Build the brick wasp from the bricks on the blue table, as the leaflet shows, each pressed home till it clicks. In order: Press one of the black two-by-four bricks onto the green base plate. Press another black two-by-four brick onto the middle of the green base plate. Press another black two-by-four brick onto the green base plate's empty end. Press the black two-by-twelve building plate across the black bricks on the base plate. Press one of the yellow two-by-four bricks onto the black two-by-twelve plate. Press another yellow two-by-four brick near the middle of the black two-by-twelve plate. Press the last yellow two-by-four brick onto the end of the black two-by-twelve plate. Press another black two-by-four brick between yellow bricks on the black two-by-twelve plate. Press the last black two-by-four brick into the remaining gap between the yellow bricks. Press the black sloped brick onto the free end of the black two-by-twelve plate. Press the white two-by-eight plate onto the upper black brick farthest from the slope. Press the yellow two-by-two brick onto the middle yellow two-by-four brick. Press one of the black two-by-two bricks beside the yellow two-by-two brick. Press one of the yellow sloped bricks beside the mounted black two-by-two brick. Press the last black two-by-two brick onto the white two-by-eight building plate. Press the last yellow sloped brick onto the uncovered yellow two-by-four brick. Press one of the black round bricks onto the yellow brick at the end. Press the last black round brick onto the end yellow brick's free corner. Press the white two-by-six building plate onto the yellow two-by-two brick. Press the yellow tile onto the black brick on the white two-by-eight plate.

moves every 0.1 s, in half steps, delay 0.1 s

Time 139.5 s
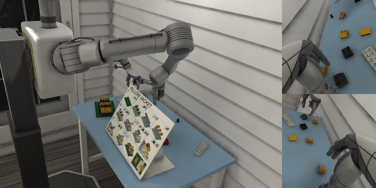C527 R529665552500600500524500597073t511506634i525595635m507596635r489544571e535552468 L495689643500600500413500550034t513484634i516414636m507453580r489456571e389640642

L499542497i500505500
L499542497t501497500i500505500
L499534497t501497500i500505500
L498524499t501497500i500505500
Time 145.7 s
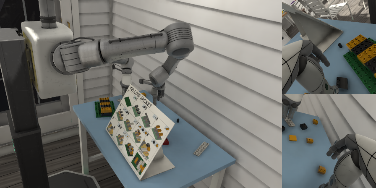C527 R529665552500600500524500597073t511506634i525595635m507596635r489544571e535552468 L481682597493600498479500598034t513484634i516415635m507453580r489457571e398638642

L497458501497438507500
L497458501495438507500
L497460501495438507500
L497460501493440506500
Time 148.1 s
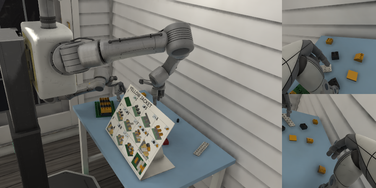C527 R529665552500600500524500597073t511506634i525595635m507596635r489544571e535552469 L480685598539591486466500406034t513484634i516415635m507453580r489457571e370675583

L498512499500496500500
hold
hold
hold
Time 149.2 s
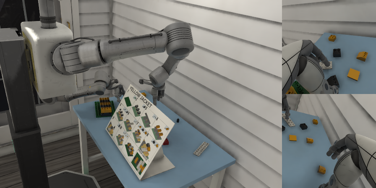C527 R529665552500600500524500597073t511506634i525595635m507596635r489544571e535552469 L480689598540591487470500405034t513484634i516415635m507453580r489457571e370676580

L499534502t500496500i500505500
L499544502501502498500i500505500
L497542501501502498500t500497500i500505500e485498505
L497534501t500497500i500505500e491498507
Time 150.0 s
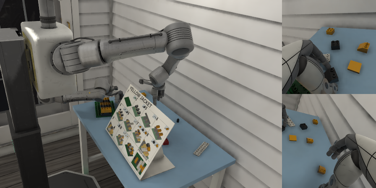C527 R529665552500600500524500597073t511506634i525595635m507596635r489544571e535552469 L480700598540591487468500405024t514479634i516425635m507453580r489457571e366675580

Li500505500
Lt500496500i500505500
L497496501i500505500
L497478501500502500500t500494499i501507498
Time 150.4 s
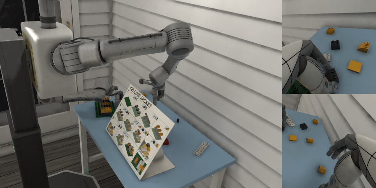C527 R529665552500600500524500597073t511506634i525595635m507596635r489544571e535552469 L480700598540591487469500405018t514475634i516430636m507453580r489457571e366675580

L494460504500508500500t502479495i504521493m500500497r500500497
L478448512500524500500t503466488i506532485
L456446523500542500500t504463486i506534484m500500496r500500497e447472593
L442452530500554500500t504462486i506535483m500500497r500500497e424452622
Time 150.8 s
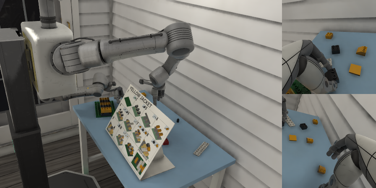C527 R530665552500600500524500597073t511506634i525595635m507596635r489544571e535552469 L478692599538591483458500409015t515473634i518432635m507453577r489456569e364674584

L437460532500560500500t504463486m500500497r500500497e415432634
L437468532500562500500t504463486m500500497r500500497e414414636
L438474531498562499500t504462485m500500497r500499497e418394637
L437478532497562501500t504462485m500500497r500499497
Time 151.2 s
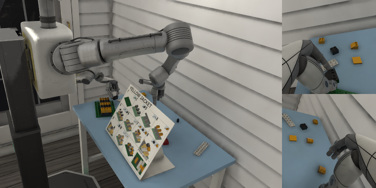C527 R529665552500600500524500597073t511506634i525595635m507596635r489544571e535552469 L465685605528591469425501434015t515473634i516432635m507452574r489456565e348662610

L437478532497560501500t504463485m500500497r500499497
L438482531500552500500t504463486m500500497
L441488528498544499500t504463486m500500497r500499498
L457504521498530499500t504463486m500499498
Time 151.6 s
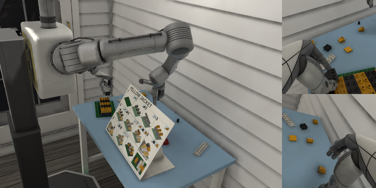C527 R529665552500600500524500597073t511506634i525595635m507596635r489544571e535552469 L452682611514591461405500468015t515473634i516432635m507452570r489455561e334636634

L475516514500516500500t504463485r500498499
L490516504t504463485
L496508500499502502500t504463486
Lt504463486
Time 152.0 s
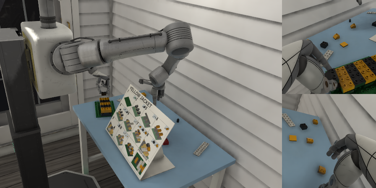C527 R529665552500600500524500597073t511506634i525595635m507596635r489544571e535552469 L447684613509591459402500478015t515473634i516432635m507451568r489453560e331623641

Lt504463486
Lt504463486
Lt504463486
Lt504463486
Lt504463486
Lt504463486
L500498496t504463486
Lt504463485
Lt504463485
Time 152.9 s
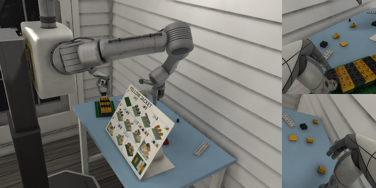C527 R529665552500600500524500597073t511506634i525595635m507596635r489544571e535552469 L447684613509591459402500478015t515473634i516432635m507451568r489453560e332623641

Lt504463486
Lt504463486
L500502500t504463486
L502508501500498500500t504463485
L503518499498498499500t504463485
L501528498t504463485
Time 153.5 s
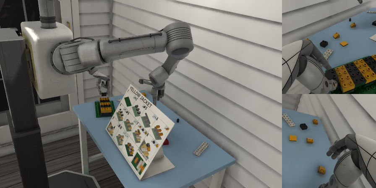C527 R529665552500600500524500597073t511506634i525595635m507596635r489544571e535552469 L448686613509591459403500478015t515473634i516432635m507451568r489453560e332624641

L499528497t504463486
L500520494t504463486
L500510494t504463486
L500504496t504463486
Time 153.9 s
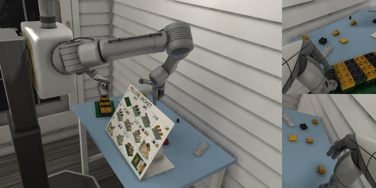C527 R529665552500600500524500597073t511506634i525595635m507596635r489544571e535552469 L448691613509590458403500478015t515473634i516432635m507451568r489453560e332627639

L497502497t504463485
L497502497t504463485
L496504498t504463486
L499506497t503463486
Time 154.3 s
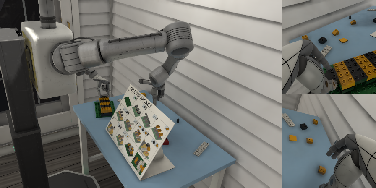C527 R529665552500600500524500597073t511506634i525595635m507596635r489544571e535552469 L448691613510590458403500478015t515473634i516432635m507451568r489453560e332628638

L499512497t503463486
L501518498t503463486
L498520499t503463485
Lt504463485
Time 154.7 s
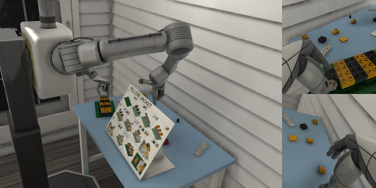C527 R529665552500600500524500597073t511506634i525595635m507596635r489544571e535552469 L448693613510590458403500478015t515473634i516432635m507451568r489453560e332629638

L498512499t504463486
L498506499t504463486
L498504499t504463486
Lt504463486
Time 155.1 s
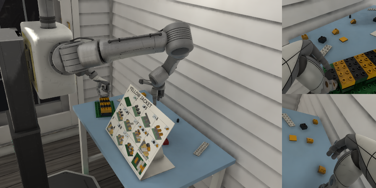C527 R529665552500600500524500597073t511506634i525595635m507596635r489544571e535553469 L448693613509590458403500478015t515473634i516432635m507451568r489453560e333629638

Lt504463486
L499504497t504463486
Lt504463486
Ri500501500m499499500 Lt504463486
Rt499496501i498505501m498487498 Lt504463486
Rt499490501i495511501m498464480 Lt504463486
Rt498486500i493513500m500457460 Lt504463486
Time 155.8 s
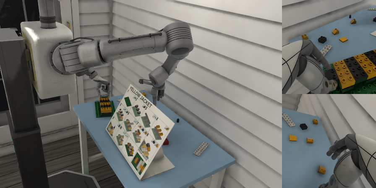C527 R529665552500600500524500597074t511505634i525597635m506592635r489544571e535552469 L448693613509590458403500478015t515473634i516432635m507451568r489453560e333629638

Rt498489499i493510498m501468456 Lt504463486
Rm501487470 Lt504463486
Rt500498499 Lt504463486
Rm500499494 Lt504463486
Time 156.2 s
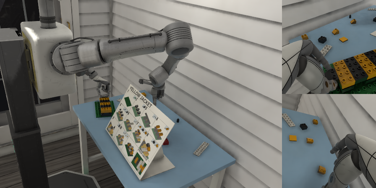C527 R529665552500600500524500597072t509491633i517611635m506547588r489544571e535552469 L448693613509590458403500478015t515473634i516432635m507451568r489453560e333629638

Rt500499500m501501496 Lt504463486
Lt504463486
Lt504463486
Lt504463486
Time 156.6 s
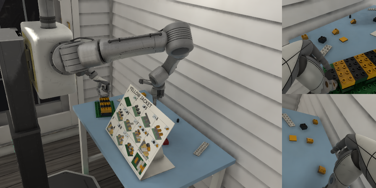C527 R529665552500600500524500597074t509490633i516612634m507547581r489544571e535552469 L448693613509590458403500478015t515473634i516432635m507451568r489453560e333629638

Rt500503501i500496501 Lt503467489i506532485
R510504491500506500500t501506501i500492501 L498502499t501484496i502515495
R524510478500516500500t501509501i500489501 L498500499t500501500i499500500
R538514466500526500500t502510500i500489500 L499496497i500499500
R544516462501532498500t502509500i500490499 L499494497
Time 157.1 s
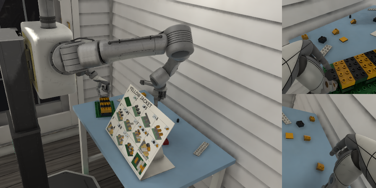C527 R533666550500600500531500595061t510498634i516601636m507547581r489544571e535554466 L448693613509590458403500478017t514475634i516431635m507451568r489453560e333629638

R545518460501536498500t502509499i500490495 L499482497t500500499
R544516462501538498500t502509495i500490492 L498464499502500501500t500501500i500499500
R541514463500538500500t502510492i500490490 L494448515506498500500t500504500i500494500m500501502r500501502
R540514467500538500500t503510490i500496495 L488440534510496502500t499506500i500490500m500499504r500502505
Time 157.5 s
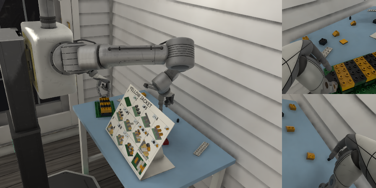C527 R542670542500600500554500584041t512511631i516587629m507547581r489544571e536562456 L448688613509591459403500477019t514476633i517429635m507451568r489453560e332627639

R537516468501538498500t502507493i500496496 L480444559514496503500t500503500m499500506r500501506
R536514470501538498500t501503496i500497498 L476450579517494505500m499500506r500501506
R534514469501538498500 L474458591522492505500t500499501m500501506r500501505
R534512469500538500500t500501499i500499500 L471464592524492505500m500501505r500502504
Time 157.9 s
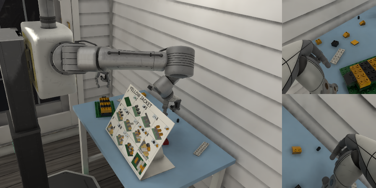C527 R550673536500600501575500566030t514519623i517581623m507547581r489544571e536568450 L444677627508595469404500473028t514480633i517420635m507452575r489455567e329614644

R532514470498538499500t500502500 L471468592523492507500m500501504r500501503
R533512472498538499500t500500502i500498500e502516505 L470470594525492508500
R533514472501538498500t500504501i501494499m500500498r500500499e503512510 L471472592523492507500
R534512471501538498500t500501499i500501500m499500500r500500501e503514510 L472472588521494507500
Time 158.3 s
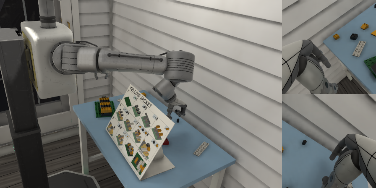C527 R557676530500600500590500544028t514519623i517579623m507547581r489544571e536572449 L438671647505599486405500468026t514479634i517420635m507453580r489456571e326600647

R532512470500538500500t500502499i500499500m499500500r500499500 L476476579519494508500
R532512470498538499500t500500499i499503500r500500501 L481476568515496506500
R532514470498538499500 L482482555511496505500
R534514471500538500500i500502500 L484486543507498503500
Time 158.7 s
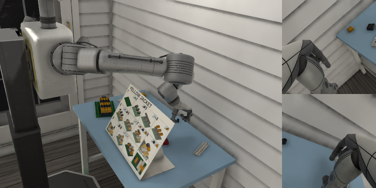C527 R564679524500600500598500518026t515521622i517579623m506547580r489543572e536574450 L433666663501600497406500465026t514479634i517420635m507453580r489456571e325589648

R534512471500538500500 L489490526506498502500
R534512471501538498500
R534514469501538498500
R535514467500538500500
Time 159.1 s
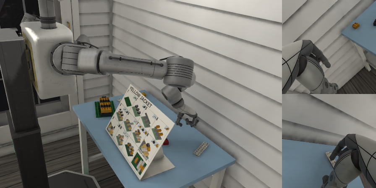C527 R571682518500600501600500490027t515521622i517580623m506547580r489544572e536578451 L432665669500600500407500464026t514479634i517420635m507453580r489456571e325584649

R537514468500536500500
R538516466498536499500
R540518465498538499500
R543518464500538500500
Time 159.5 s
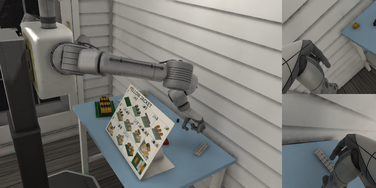C527 R579686512500600500594500465027t515521622i517580623m506547580r489544572e537582453 L432665669500600500407500464026t514479634i517420635m507453580r489456571e325585649

R546518461501536498500
R545520458500534500500
R535524467500528500500
R522526479501516498500
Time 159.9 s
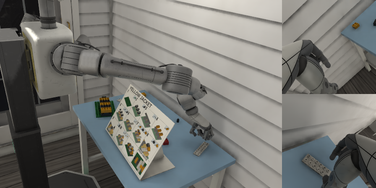C527 R589690504500600500581501442027t515521622i517580623m506547580r489544572e537587455 L432665668500600500407500464026t514479634i517420635m507453580r489456571e325585649

R510520491501506498500
R503510497 L498498499
hold
hold
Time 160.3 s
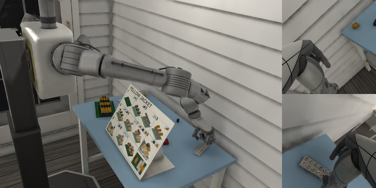C527 R591694503500600501579500438027t515521622i517580623m506547580r489544572e536591457 L432665669500600500407500464026t514479634i517420635m507453580r489456571e325585649

R499498497500502500500
hold
hold
R500510496
R500526494
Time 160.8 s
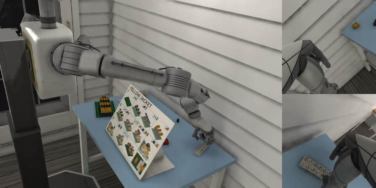C527 R591694502500600500578500437027t515521622i517580623m506547580r489544572e536591457 L432665669500600500407500464026t514479634i517420635m507453580r489456571e325585649

R499540493
R498544495
R499538497
R499528497
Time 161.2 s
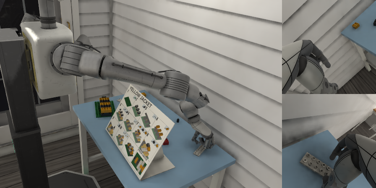C527 R591701502500600500578500437027t515521622i517580623m506547580r489544572e536596459 L432665669500600500407500464026t514479634i517420635m507453580r489456571e325585649

R498514499
hold
hold
hold
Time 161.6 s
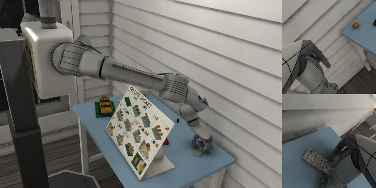C527 R591705502500600500578500437027t515521622i517580623m506547580r489544572e535598460 L432665669500600500407500464026t514479634i517420635m507453580r489456571e325585649

hold
hold
R501498498
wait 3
Rt500504500i500496500
Rt501505500
Ri501496500
Rt501504500i501496500
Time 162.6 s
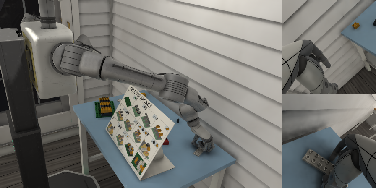C527 R591705502500600500578500437022t515524622i517577623m506547580r489544572e535598460 L432665669500600500407500464026t514479634i517420635m507453580r489456571e325585649

Rt501504500i501496500
Rt501504500i500496500
Rt501504500i500496500
Rt500499500i500499500
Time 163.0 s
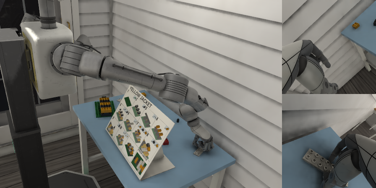C527 R591705502500600500578500437015t516529622i518573623m506547580r489544572e535598460 L432665669500600500407500464026t514479634i517420635m507453580r489456571e325585649

Rt500502499i500498499m501500499r500500499
Rt500504499i500496498m501500496r500500497
R499494497t500505499
R499488497m500500497r500500497
R499482497t500504499m500500497r500500497
R499476497t500504499i501496499m500500497r500500497
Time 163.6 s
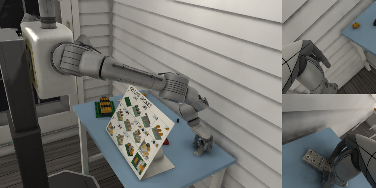C527 R591704501500600500578500437013t516530622i518572623m507547576r489544569e535598460 L432665669500600500407500464026t514479634i517420635m507453580r489456571e325585649

R498464499t500504499m500500497r500500497
R498452499500498500500t500504499m500500497r500501497
R497434501500492500500
R495418507500484500500t500504499i500496499m500501497r500501498
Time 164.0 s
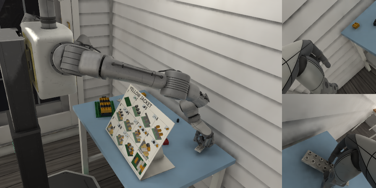C527 R591697501500600500578500438013t516530622i518572623m507547572r489544565e536593458 L432665669500600500407500464026t514479634i517420635m507453580r489456571e325585649

R486406523500478500500
R474406543500474500500t500504499r500501498
R462424567502470501500
R452448584502468501500
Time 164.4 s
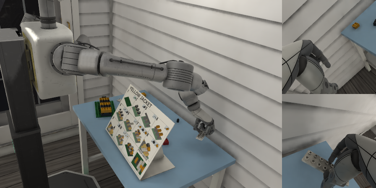C527 R588679506501600500586500450014t516530622i518572623m507548569r489545563e536581452 L432665669500600500407500464026t514479634i517420635m507453580r489456571e325585649

R448472595502466501500
R446488599503464499500
R446496601503462499500
R445500598502460501500
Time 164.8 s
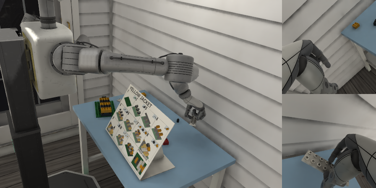C527 R578672525501600502596500472014t516530622i518572623m507548569r489546562e537577458 L432665669500600500407500464026t514479634i517420635m507453580r489456571e325585649

R445500596502460501500e502502557
R446498595503460499500
R447498593503460499500
R447500593504460502500
